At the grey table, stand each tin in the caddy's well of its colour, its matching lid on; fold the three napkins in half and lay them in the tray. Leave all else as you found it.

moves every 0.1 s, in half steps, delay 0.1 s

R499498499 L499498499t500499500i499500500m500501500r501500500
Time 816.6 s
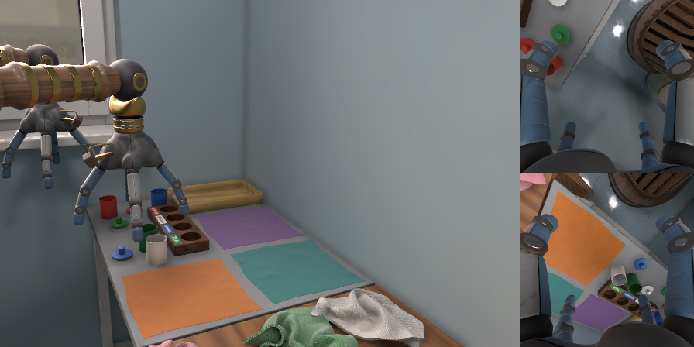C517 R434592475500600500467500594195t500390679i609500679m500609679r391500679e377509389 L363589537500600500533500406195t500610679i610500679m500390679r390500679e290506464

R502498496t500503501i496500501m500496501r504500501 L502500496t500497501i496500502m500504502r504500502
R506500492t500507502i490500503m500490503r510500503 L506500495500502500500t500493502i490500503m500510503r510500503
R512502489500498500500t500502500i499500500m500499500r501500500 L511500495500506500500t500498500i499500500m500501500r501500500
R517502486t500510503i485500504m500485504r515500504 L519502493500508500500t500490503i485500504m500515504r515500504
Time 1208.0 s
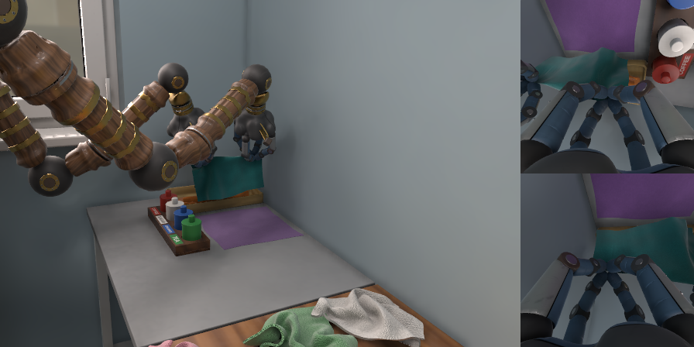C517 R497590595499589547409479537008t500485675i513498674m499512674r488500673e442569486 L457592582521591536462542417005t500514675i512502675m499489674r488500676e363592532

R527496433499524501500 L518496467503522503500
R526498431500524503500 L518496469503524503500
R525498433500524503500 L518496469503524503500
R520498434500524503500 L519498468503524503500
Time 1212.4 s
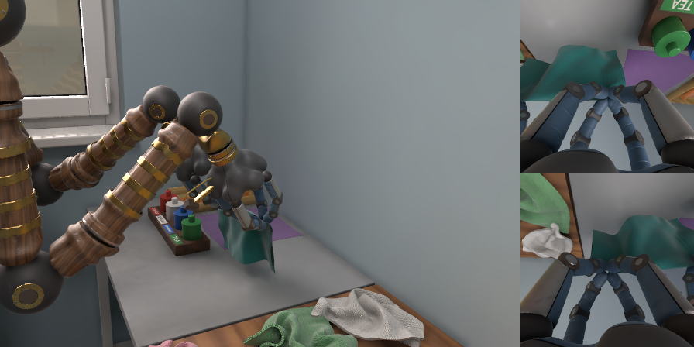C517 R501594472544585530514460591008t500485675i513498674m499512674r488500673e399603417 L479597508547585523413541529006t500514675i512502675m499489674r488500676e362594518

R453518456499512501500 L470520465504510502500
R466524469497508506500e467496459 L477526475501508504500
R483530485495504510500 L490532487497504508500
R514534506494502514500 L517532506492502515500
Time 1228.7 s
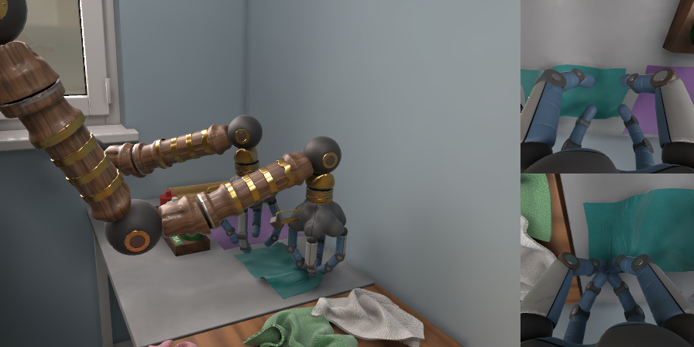C517 R536629486502600505530495595008t500485675i513498674m499512674r488500673e440589451 L498624512509599505403507524064t500542678i542500678m500458678r459500678e390576523

L496514498503502494500t500497501i497500501m500503501r503500501
L499512499504504493500t500497501i497500501m500503501r503500501
L496514498504502493500t500497501i497500501m500503501r503500501
L496512498503502494500t500495500i495500500m500505500r505500500
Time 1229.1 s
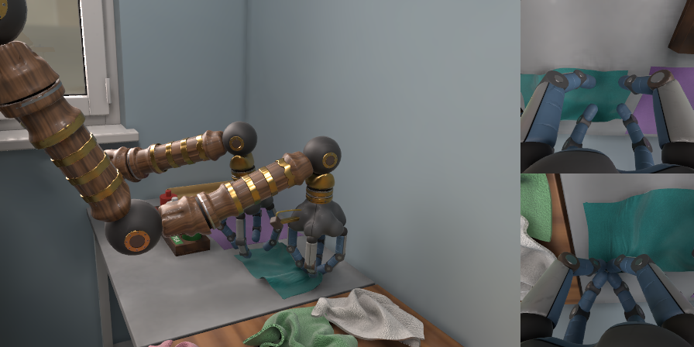C517 R536629486502600505530495595008t500485675i513498674m499512674r488500673e440589451 L498627512513599508404511526058t500539679i539500679m500461679r462500679e387579522

L496510498502502496500t500498500i498500500m500502500r501500500
L497508500502502496500t500496498i495500498m500505498r505500498
L497510500t500497500i498500500m500502500r502500500
L496512498t500498499i497500499m500502499r503500499
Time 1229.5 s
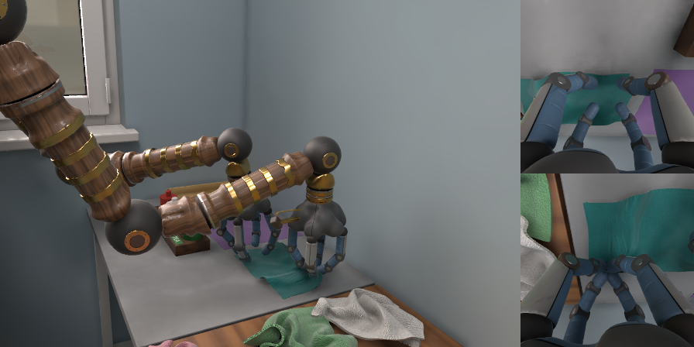C517 R536629486502600505530495595008t500485675i513498674m499512674r488500673e440589451 L498630512516598509405513528050t500535679i535500678m500465678r465500679e385580522

L496510498t500496499i493500498m500506498r507500498
L497508500t500500501i499500501m500501501r501500501
L497506500t500499500i499500500m500501500r501500500
L497504500t500495498i494500498m500506498r506500498
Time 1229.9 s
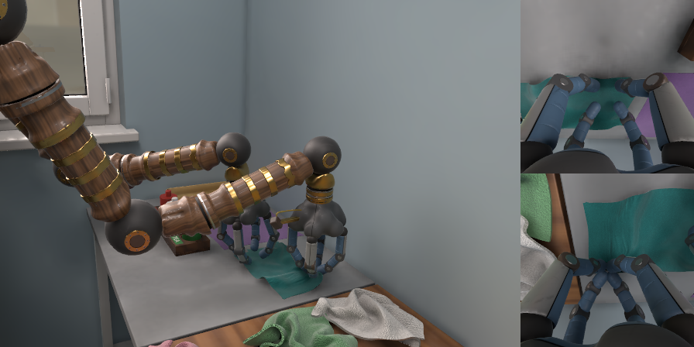C517 R536629486502600505530495595008t500485675i513498674m499512674r488500673e440589451 L498633511517598509405514528043t500531678i531500678m500468678r470500678e384581522

L500504503t500501501i501500501m500500501r498500501
L503502506500502500500
L504500507500504500500t500505503m500496502
L505502509t500505502
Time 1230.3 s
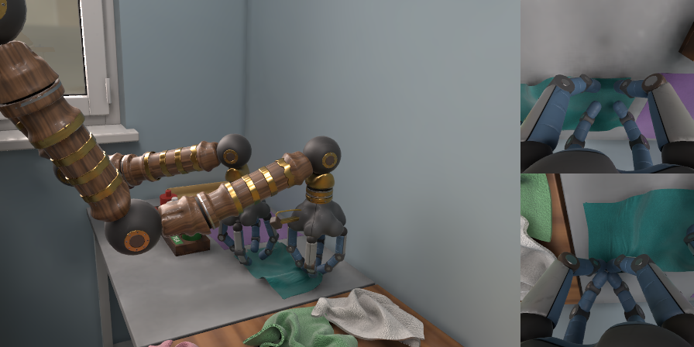C517 R536629486502600505530495595008t500485675i513498674m499512674r488500673e440589451 L498633512516598509405513529041t500530678i530501678m500469679r469500679e385580522

L505502509500504497500t500505502i503499501
L504502510500504497500
L502504511501504499500
L504504510501504499500
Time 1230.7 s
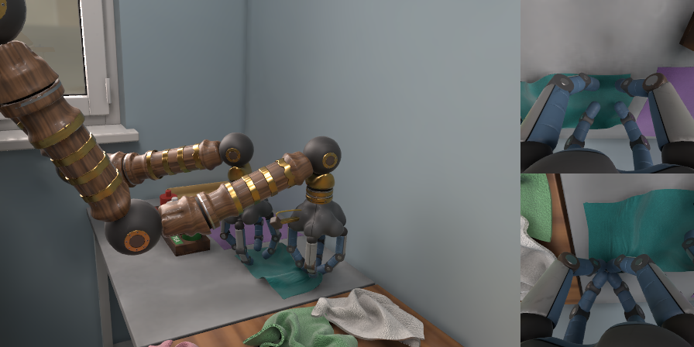C517 R536629486502600505530495595008t500485675i513498674m499512674r488500673e440589451 L500632513517598508406513531045t500532679i533501679m500468679r468500679e386580523

L504504510i501498500
L504504510500504500500i500498500
L504504510t500503502
L504504510500504497500
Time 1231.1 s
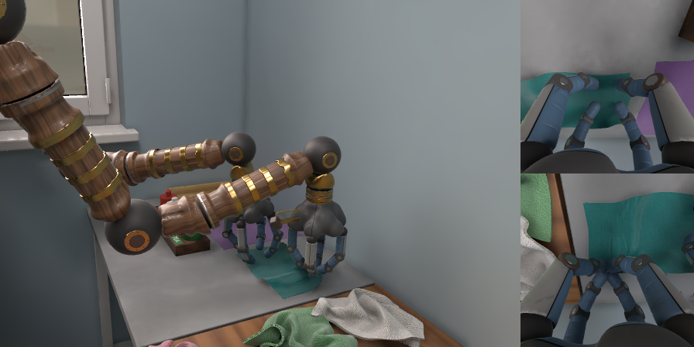C517 R536629486502600505530495595008t500485675i513498674m499512674r488500673e440589451 L501632515516598508407513534045t500532679i533500679m500468679r468500679e387578524

L504504510500504497500
L504504510501504499500t500504501i499500500
L505504511501504499500i499501500
L504504510500504497500
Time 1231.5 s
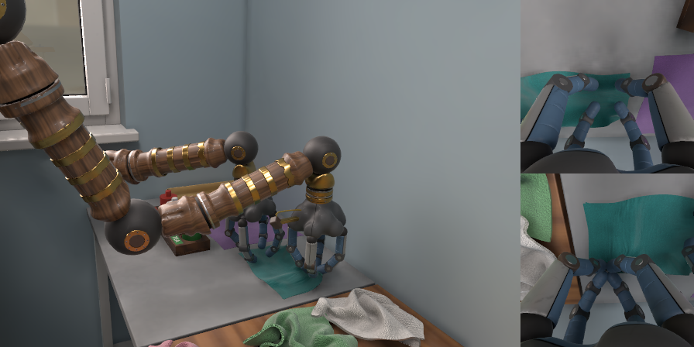C517 R536629486502600505530495595008t500485675i513498674m499512674r488500673e440589451 L502632516516598508408513536045t500532679i533499679m500468679r468500679e388578525

hold
L498504504
hold
hold
L500504506t500502502
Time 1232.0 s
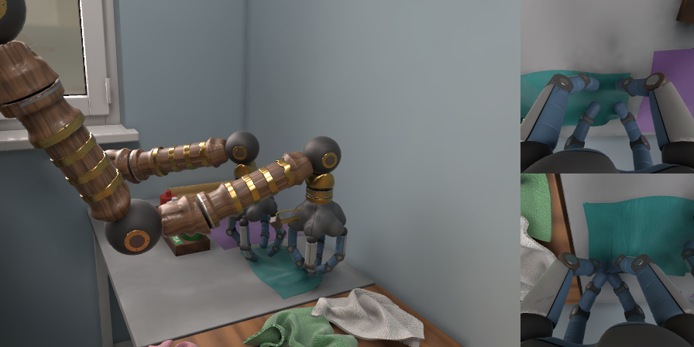C517 R536629486502600505530495595008t500485675i513498674m499512674r488500673e440589451 L503632517517598507408513537046t500533679i532500679m500468679r468500679e388578525

L504504507501504499500
L505504509
L504504510500504497500
L504504510
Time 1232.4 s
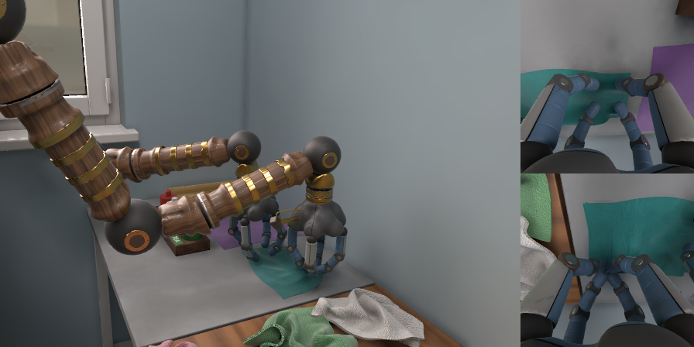C517 R536629486502600505530495595008t500485675i513498674m499512674r488500673e440589451 L504632518517598507409513539045t500533679i532500679m500468679r468500679e389577525

L505504509499502499500t500502501
L505504509499504499500
L505504509500504497500
L504504507
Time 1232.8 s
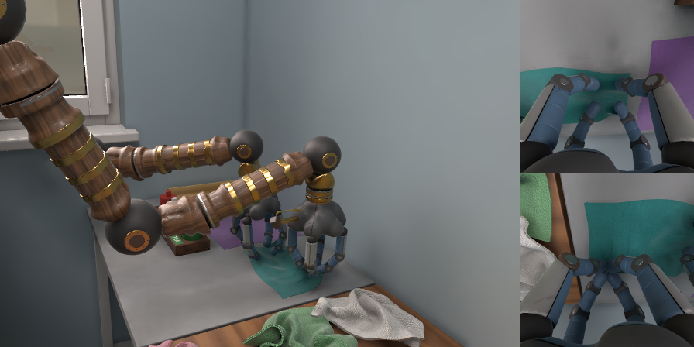C517 R536629486502600505530495595008t500485675i513498674m499512674r488500673e440589451 L505632519517598507410513541045t500533679i532500679m500468679r468500679e390576526

L504504507500504497500
Lt500501500
hold
hold
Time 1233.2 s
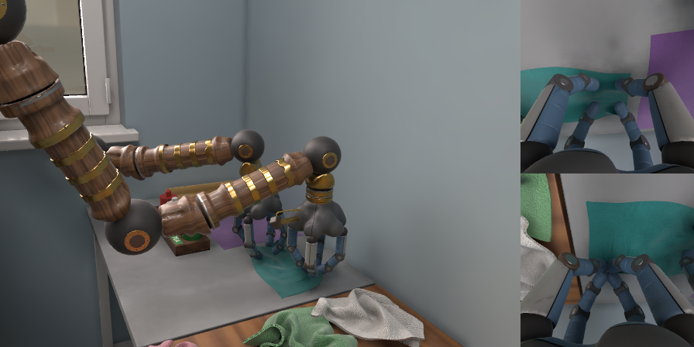C517 R536629486502600505530495595008t500485675i513498674m499512674r488500673e440589451 L506632520517598506410513542045t500533679i532500679m500468679r468500679e391575526

hold
L497498503
L497492503
L499484501
L497478500i501500500m500499500r498500500
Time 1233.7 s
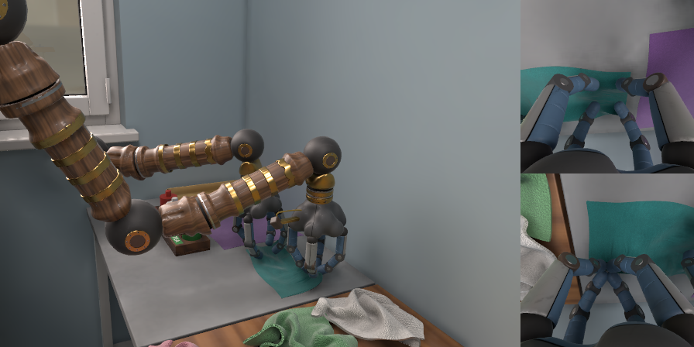C517 R536629486502600505530495595008t500485675i513498674m499512674r488500673e440589451 L506631520518598506410513542046t500533679i532500679m500468679r468500679e390575527

L496476504500498500500
L494478508t500502500i503500500m500498500r497500500
L492474515500498503500t500503500i504500500m500496500r497500500
L491468522498496504500t500502500i502500500m500498500r498500500
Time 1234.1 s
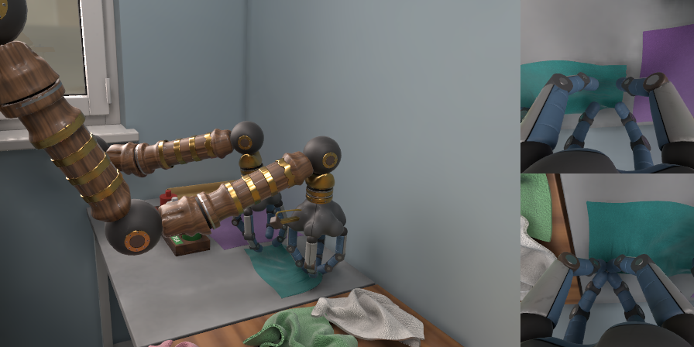C517 R536629486502600505530495595008t500485675i513498674m499512674r488500673e440589451 L505626522517598507410513541050t500535679i535500679m500466679r465500679e391575528

L489466527498496504500t500505500i505500500m500494500r495500500
L489468529498496504500t500502500i502500500m500498500r498500500
L489476532498496504500t500506500i507500500m500493500r493500500
L488482531498496504500t500501500i502500500m500498500r498500500
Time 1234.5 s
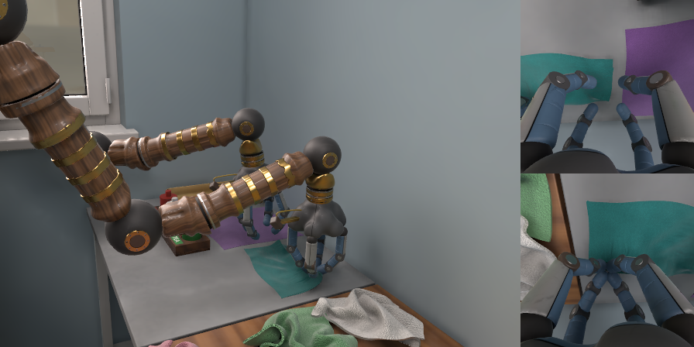C517 R536629486502600505530495595008t500485675i513498674m499512674r488500673e440589451 L503620528514599506408511538059t500539679i539500679m500461679r461500679e392573530

L486488532t500506500i507500500m500493500r493500500
L485490536499498501500t500502500i502500500m500498500r498500500
L485492539499496501500t500507500i507500500m500493500r493500500
L486492538t500501500i502500500m500499500r499500500
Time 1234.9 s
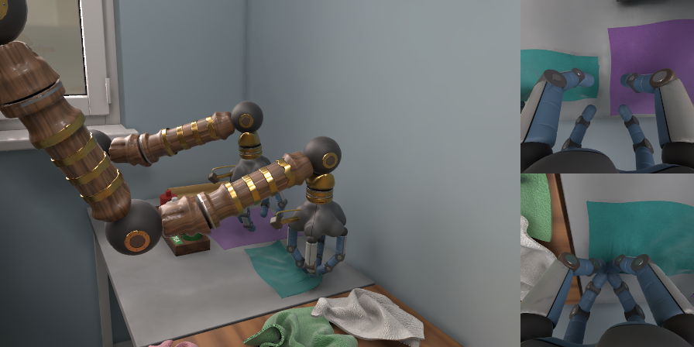C517 R536629486502600505530495595008t500485675i513498674m499512674r488500673e440589451 L501618536512599505407510536069t500545679i544500679m500456679r456500679e391573534

L485492539500498503500t500506500i506500500m500494500r494500500
L482494539t500501500i502500500m500498500r498500500
L483494541500498500500t500507500i507500500m500493500r493500500
L485494542500498500500t500501500i501500500m500498500r498500500
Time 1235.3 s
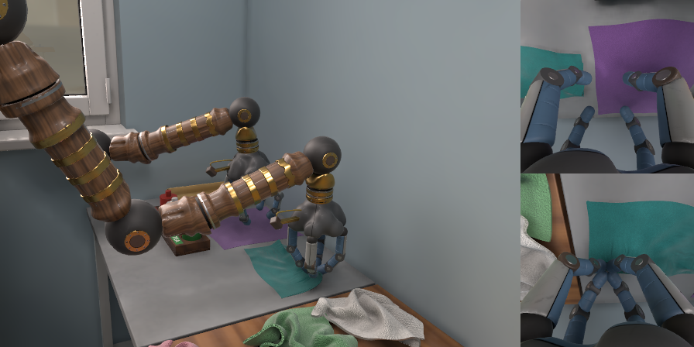C517 R536629486502600505530495595008t500485675i513498674m499512674r488500673e440589451 L498616545511599505407509534079t500549679i549500679m500451679r451500679e389574537

L485494542500498503500t500506500i506500500m500494500r494500500
L483494543500498503500t500501500i502500500m500499500r499500500
L483496543499498501500t500507500i507500500m500493500r493500500
L482496542499496501500t500501500i501500500m500499500r499500500
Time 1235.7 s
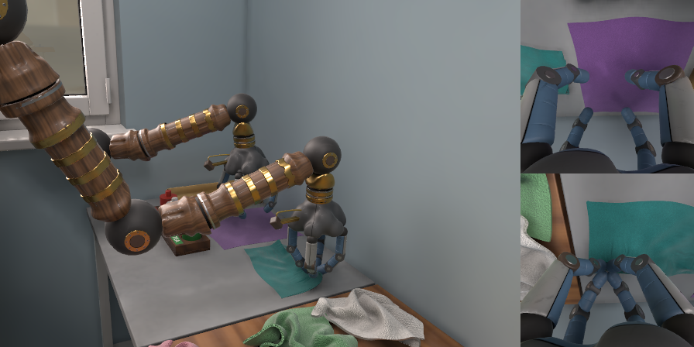C517 R536629486502600505530495595008t500485675i513498674m499512674r488500673e440589451 L495616555510599504406508533088t500554680i554500679m500446679r446500679e388574541

L482496542t500506500i506500500m500494500r494500500
L482496542501498501500t500501500i501500500m500498500r498500500
L483496543t500506500i507500500m500493500r493500500
L485498542499498501500t500501500i501500500m500499500r499500500
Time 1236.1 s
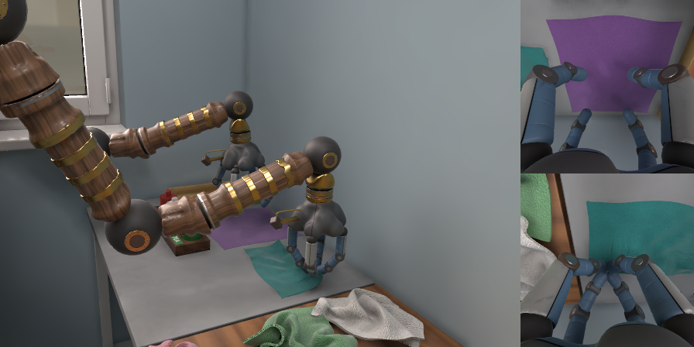C517 R536629486502600505530495595008t500485675i513498674m499512674r488500673e440589451 L491615564509600504405507531097t500559680i558500679m500441679r441500679e386574544

L482498542t500506500i506500500m500494500r494500500
L482498545t500502500i502500500m500498500r499500500
L480500546499500501500t500507500i507500500m500493500r493500500
L477500549t500501500i502500500m500498500r498500500
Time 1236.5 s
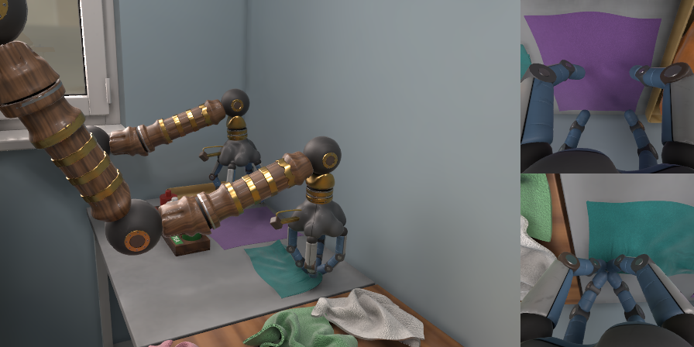C517 R536629486502600505530495595008t500485675i513498674m499512674r488500673e440589451 L487615574507600503405506531107t500563680i563500679m500437679r437500679e384573548

L476502550499500501500t500506500i506500500m500494500r493500500
L477502552t500502500i502500500m500498500r498500500
L477502552499500501500t500507500i507500500m500493500r493500500
L476504550t500502500i502500500m500498500r498500500
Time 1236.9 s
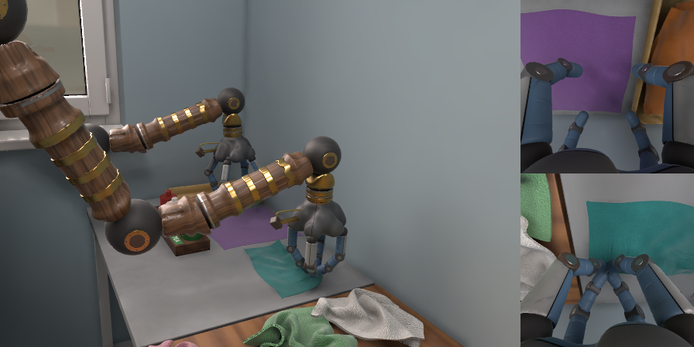C517 R536629486502600505530495595008t500485675i513498674m499512674r488500673e440589451 L483616586506600502405506531117t500569680i568500679m500432679r432500679e382573553

L476506547t500506500i507500500m500493500r493500500
L477506546499500501500t500502500i503500500m500497500r497500500
L479506542t500507499i508500499m500492499r492500499
L480508538t500503499i503500499m500497499r497500499
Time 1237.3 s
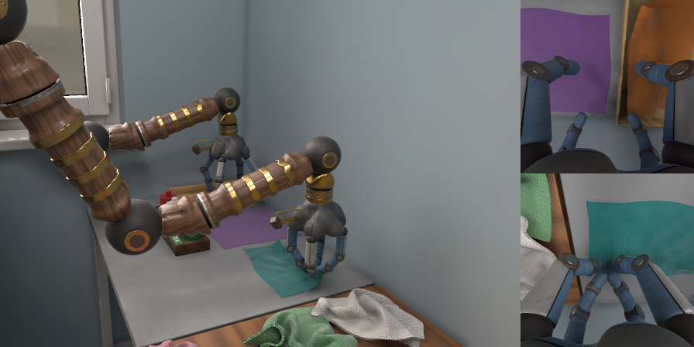C517 R536629486502600505530495595008t500485675i513498674m499512674r488500673e440589451 L478618596506600500405505531128t500574679i574500679m500426679r426500679e380572557

L483510532497500500500t500507500i507500500m500493500r493500500
L488510525t500502500i503500500m500498500r498500500
L491508517t500507500i507500500m500493500r493500500
L493512510499500501500t500502500i503500500m500497500r497500500
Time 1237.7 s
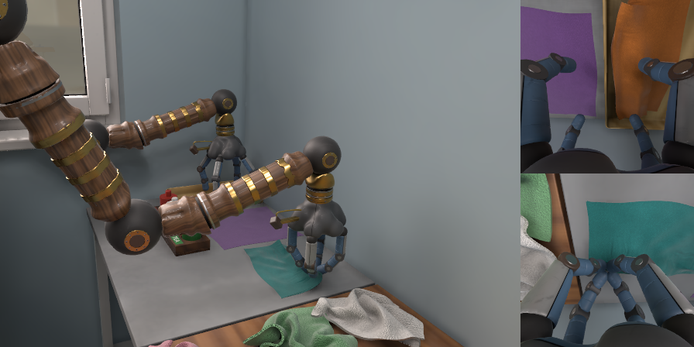C517 R536629486502600505530495595008t500485675i513498674m499512674r488500673e440589451 L476621602506600499405506531139t500580679i579500679m500421679r421500679e379572559

L496520504498500504500t500507500i507500500m500492500r492500500
L499526501498500504500t500501500i502500500m500498500r498500500
L499524499498500504500t500506500i506500500m500494500r494500500
L497516500t500510500i510500500m500490500r490500500
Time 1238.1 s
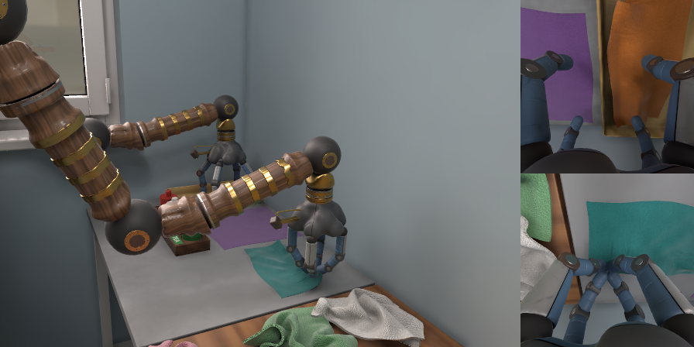C517 R536629486502600505530495595008t500485675i513498674m499512674r488500673e440589451 L476626603502600497405503531150t500585679i585500679m500415679r415500679e380570560

L497508500i510500500m500490500
hold
hold
hold
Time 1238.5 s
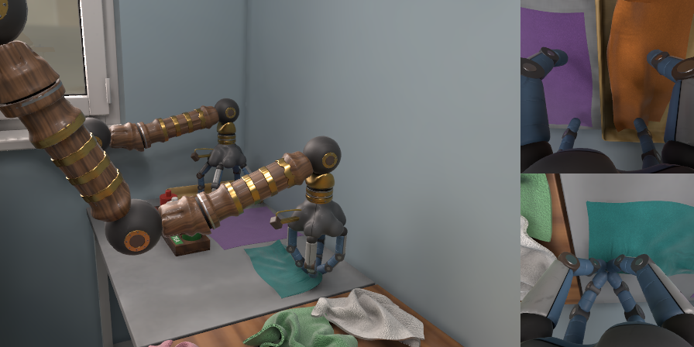C517 R536629486502600505530495595008t500485675i513498674m499512674r488500673e440589451 L475627603502600497405503531169t500594679i594500679m500406679r406500679e380571560

L497506500
L497514500
L499516499
L499512499
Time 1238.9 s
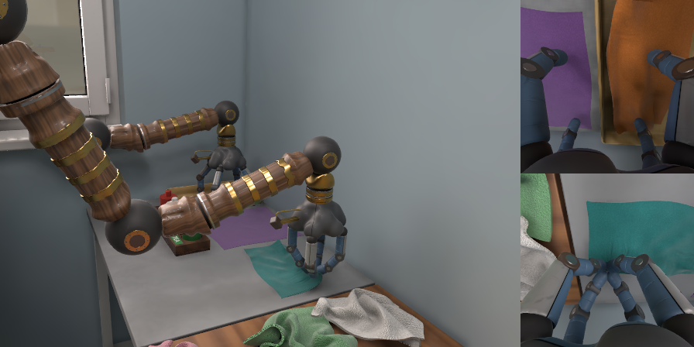C517 R536629486502600505530495595008t500485675i513498674m499512674r488500673e440589451 L476630603502600497405503531169t500594679i594500679m500406679r406500679e380571559

L497510500
L497506500
L493500501
L490498504
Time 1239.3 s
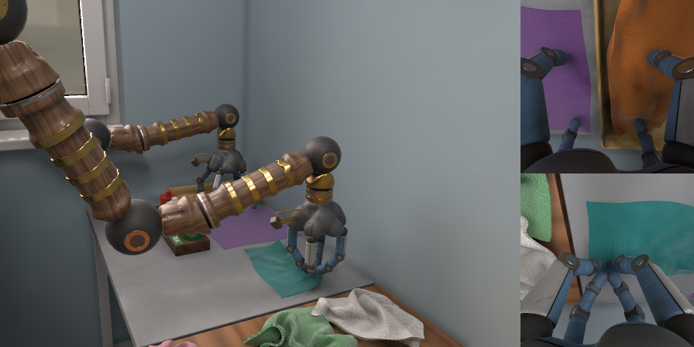C517 R536629486502600505530495595008t500485675i513498674m499512674r488500673e440589451 L475632603502600497405503531169t500594679i594500679m500406679r406500679e380571559

L489498505
L489498505
L489500505
L489500505
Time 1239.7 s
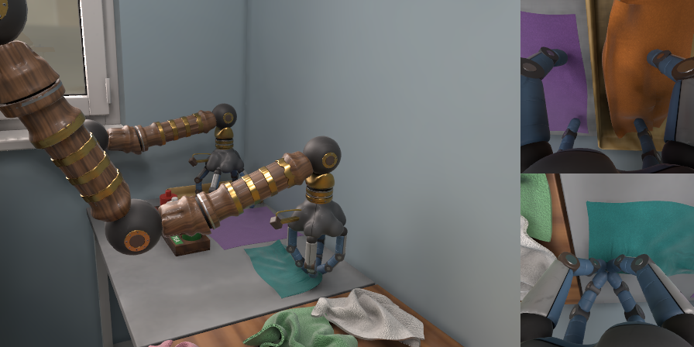C517 R536629486502600505530495595008t500485675i513498674m499512674r488500673e440589451 L473632604502600497405503531169t500594679i594500679m500406679r406500679e378572559

L487498504
L487498504
L489498505
L489498505
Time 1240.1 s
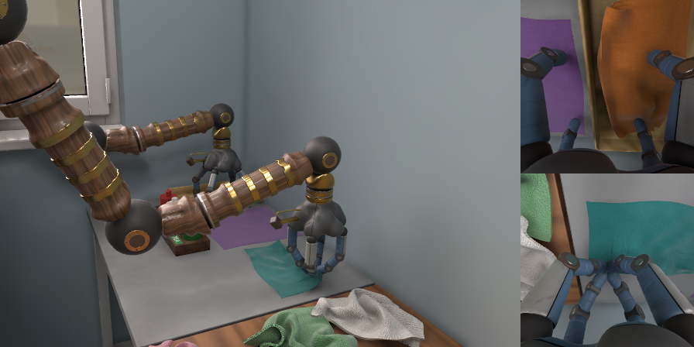C517 R536629486502600505530495595008t500485675i513498674m499512674r488500673e440589451 L471632605502600497405503531169t500594679i594500679m500406679r406500679e377573560

L490498504
L490498504
L489498505
L489500505
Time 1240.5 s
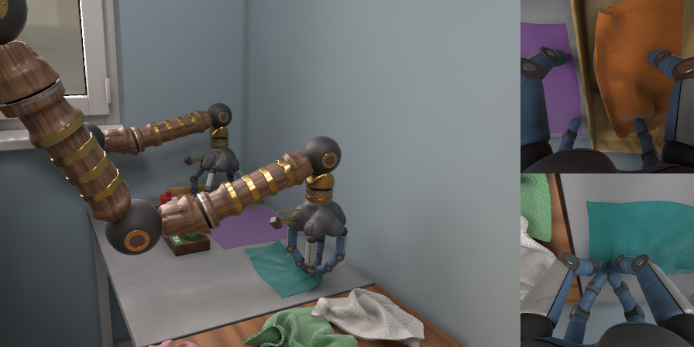C517 R536629486502600505530495595008t500485675i513498674m499512674r488500673e440589451 L469632606502600497405503531169t500594679i594500679m500406679r406500679e376574560

hold
hold
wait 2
L503498500
L507498502r499501500
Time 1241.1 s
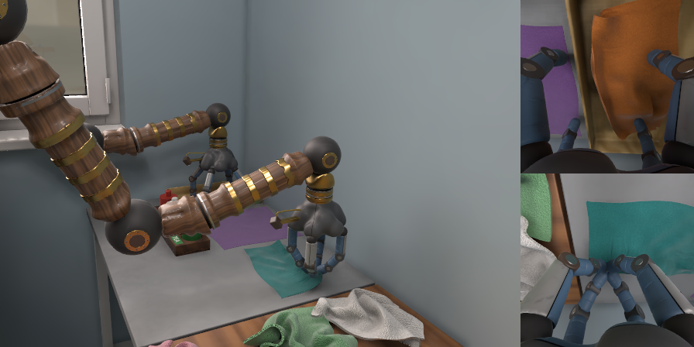C517 R536629486502600505530495595008t500485675i513498674m499512674r488500673e440589451 L468632607502600497405503531169t500594679i594500679m500406679r406500679e375574560

L508498503
L507498504
L507498504
L507498504r500499500
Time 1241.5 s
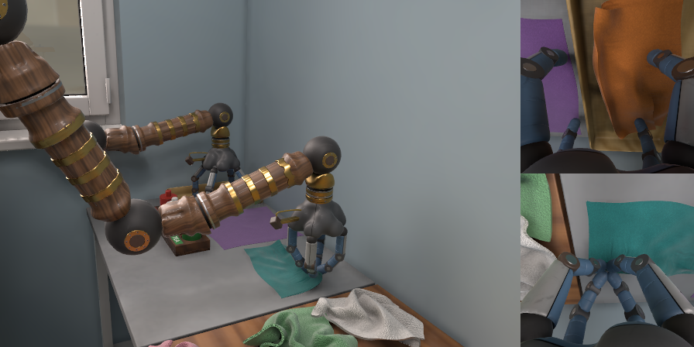C517 R536629486502600505530495595008t500485675i513498674m499512674r488500673e440589451 L471632608502600497405503530169t500594679i594500679m500406679r405501679e377572561

L508498503
L507498504
L504494502
L500488497
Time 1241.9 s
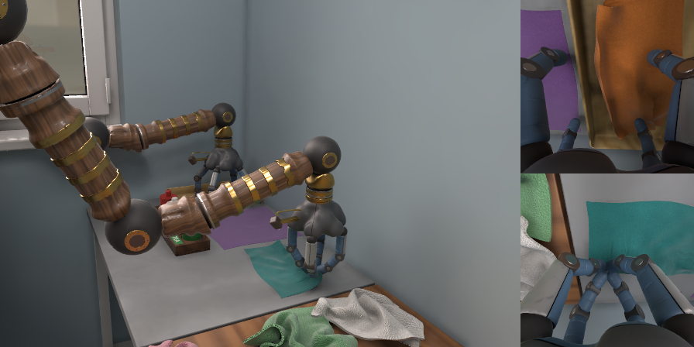C517 R536629486502600505530495595008t500485675i513498674m499512674r488500673e440589451 L473632609502600497405502530169t500594679i594500679m500406679r405500679e379570562

L499486490502500496500
L499488482502500493500
L499492476503500492500
L501494475504500493500
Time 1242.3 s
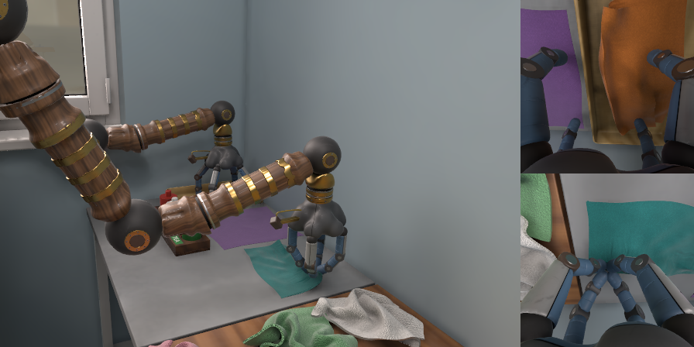C517 R536629486502600505530495595008t500485675i513498674m499512674r488500673e440589451 L473629606505600498405506531169t500594679i594500679m500406679r405500679e376574559

L501502480503500494500
L500506489502500496500
L499506496
L497504500
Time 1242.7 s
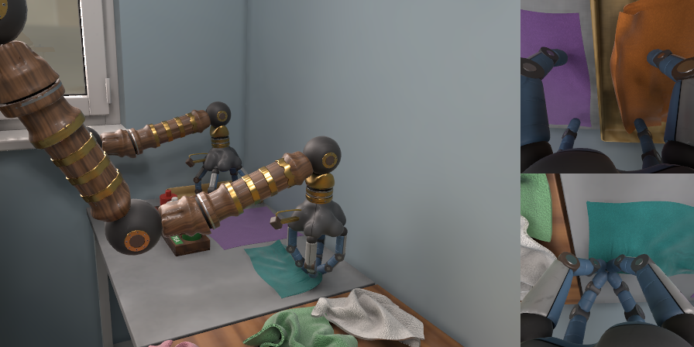C517 R536629486502600505530495595008t500485675i513498674m499512674r488500673e440589451 L474630602509600501405509531169t500594679i594500679m500406679r405500679e374576557

L494502503
L491500505
L490498507
L491498508
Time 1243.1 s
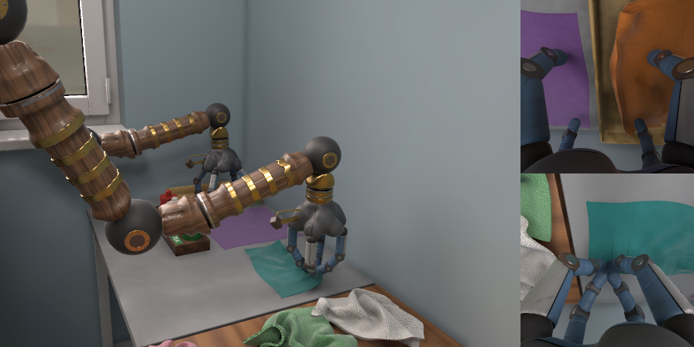C517 R536629486502600505530495595008t500485675i513498674m499512674r488500673e440589451 L473631603509600501405508531169t500594679i594500679m500406679r405500679e374577557

L491498508
L491498508
L491498505
L491498505
